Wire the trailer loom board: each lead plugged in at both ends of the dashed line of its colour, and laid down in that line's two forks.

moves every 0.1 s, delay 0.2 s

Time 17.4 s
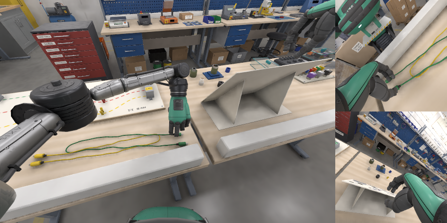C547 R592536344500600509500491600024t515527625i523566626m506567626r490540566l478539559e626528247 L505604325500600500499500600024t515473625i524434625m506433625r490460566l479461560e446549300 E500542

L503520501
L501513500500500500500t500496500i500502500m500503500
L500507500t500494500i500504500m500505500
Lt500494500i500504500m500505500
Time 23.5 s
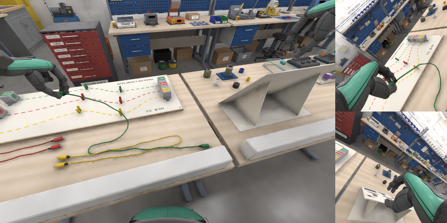C547 R592536344500600509500491600024t515527625i523566626m506567626r490540566l478539559e625528247 L412561329501600509481509402009t515465624i524442625m506441625r490457556l478459551e371530226 E500542

B505564502
Lt499484495 B505564502
B505562502
B505558502
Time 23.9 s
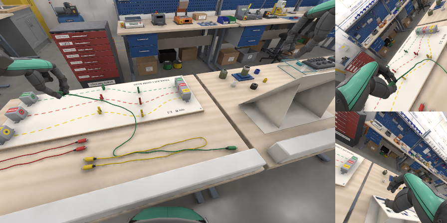C547 R592536344500600509500491600024t515527625i523566626m506567626r490540566l478539559e626528247 L413561329501600509481509402009t515465624i524442625m506441625r490457556l478459551e371530226 E500542

B504553502
B504547502
B504541502
B503532501
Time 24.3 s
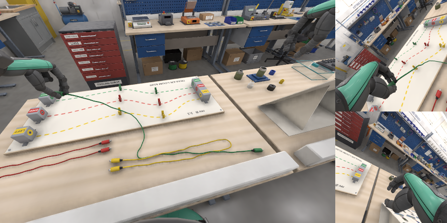C547 R592535344500600509500491600024t515527625i523566626m506567626r490540566l478539559e626528247 L413561329501600509481509402009t515466625i523443625m506441625r490457556l478459551e372530226 E500542

B502524501
B501514500
hold
hold
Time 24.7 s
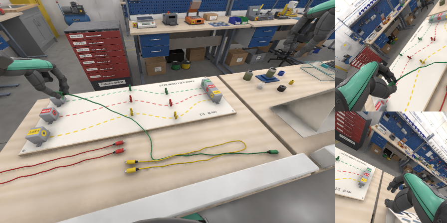C547 R592535344501600509500491600024t515527625i523566626m506567626r490540566l478539559e627528247 L413561329501600509481509402009t515466625i523443625m506441625r490457556l478459551e372530226 E500542

hold
hold
hold
hold
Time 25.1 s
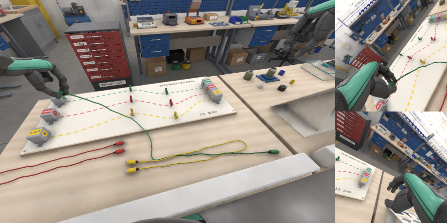C547 R592536344500600509500491600024t515527625i523566626m506567626r490540566l478539559e625528247 L412561329501600509481509402009t515466625i523443625m506441625r490457556l478459551e371530226 E500542

hold
hold
hold
hold
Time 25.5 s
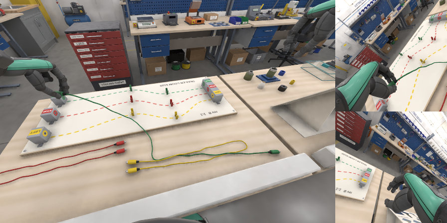C547 R592536344500600509500491600024t515527625i523566626m506567626r490540566l478539559e626528247 L413561329501600509481509402009t515466625i523443625m506441625r490457556l478459551e371530226 E500542

hold
R491503497
R481508492
R466516486499500500500
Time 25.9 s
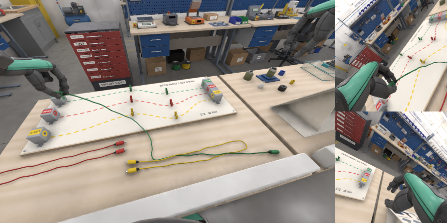C547 R591536343500600509500491600024t515527625i523566626m506567626r490540566l478539559e626528247 L413561329501600509481509402009t515466625i523443625m506441625r490457556l478459551e371530226 E500542

R454521482499499500500
R445526479498499500500
R441527477
R440528476498499500500
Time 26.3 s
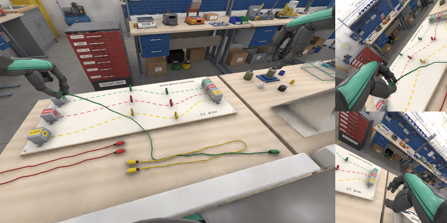C547 R574544337500600508499492600024t515527625i523566626m506567626r490540566l478539559e626529248 L413561329501600509481509402009t515466625i523443625m506441625r490457556l478459551e371530226 E500542

R440528478
R439528486498499501500e484498538
R437528494
R435527495498499500500
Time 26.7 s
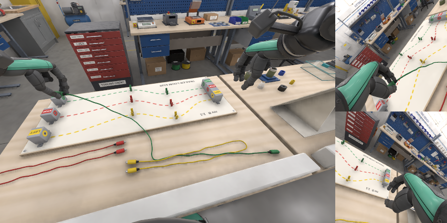C547 R549555328500600506498494600024t515527625i523566626m506567626r490540566l478539559e622530259 L413561329501600509481509402009t515466625i523443625m506441625r490457556l478459551e371530226 E500542

R433528490
R433528482499499500500e457504551
R434527475499499500500e452503547
R439527468
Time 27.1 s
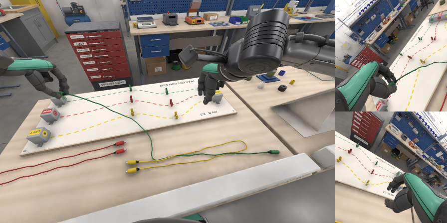C547 R519568323500600504497496600024t515527625i523566626m506567626r490540566l478539559e607531280 L413561329501600509481509402009t515466625i523443625m506441625r490457556l478459551e371530226 E500542

R443527463498500501500
R448528461498499501500
R451527463
R449528468499499500500e438511519
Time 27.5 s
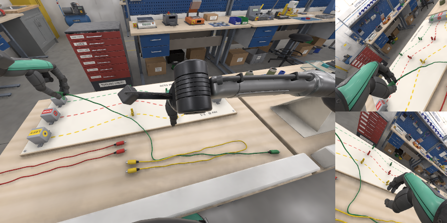C547 R499578310500600502496498600024t515527625i523566626m506567626r490540566l478539559e585535296 L413561329501600509481509402009t515466625i523443625m506441625r490457556l478459551e371530226 E500542

R446528473498499500500e434499514
R449530479e440500508
R458531483e450508502
R470533488e465516499
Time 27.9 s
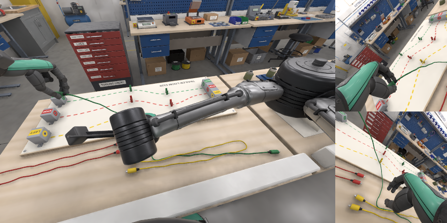C547 R476592298501600501495499600024t515527625i523566626m506567626r490540566l478539559e559537302 L413561329501600509481509402009t515466625i523443625m506441625r490457556l478459551e371530226 E500542

R480532492499500501500e477516498
R488525495
R493516497 Lt500484495i499506498m500510495
R496508498
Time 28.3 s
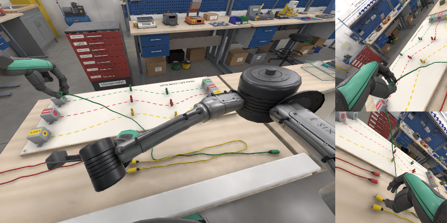C547 R468602295500600500495500600024t515527625i523566626m506567626r490540566l478539559e548542301 L413561329501600509481509402009t515466625i523443625m506441625r490457556l478459551e371530226 E500542

R499504499
R500501500
hold
hold
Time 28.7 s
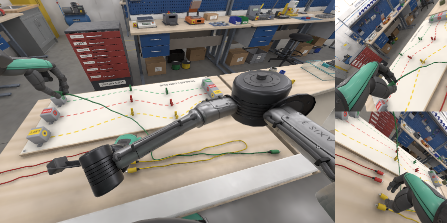C547 R467605294500600500495500600024t515527625i523566626m506567626r490540566l478539559e547544301 L413561329501600509481509402009t515466625i524443625m507441625r490457556l478459551e371530226 E500542

R500503501500499500500
R499508501
R499513501
R499515500
R499512500
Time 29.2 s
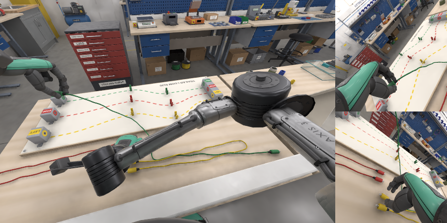C547 R467608295500600500494500600024t515527625i523566626m506567626r490540566l478539559e547545300 L413561329501600509481509402009t515466625i524443625m507441625r490457556l478459551e371530226 E500542

R499508500
R500506502
R500507504
R500508505
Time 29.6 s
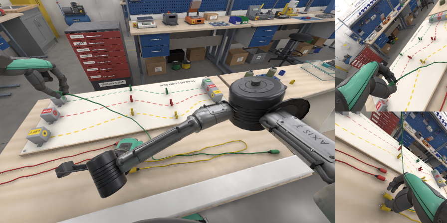C547 R466612295500600500494500600024t515527625i523566626m506567626r490540566l478539559e546547300 L413561329501600509481509402009t515466625i524443625m507441625r490457556l478459551e371530226 E500542

R500508505t500504500i500496500m500497500
R500505503t500507500i500494500m500495500
R500502501i500493500m500494500 Lt501483495
Rt501508499i500493499m500494499
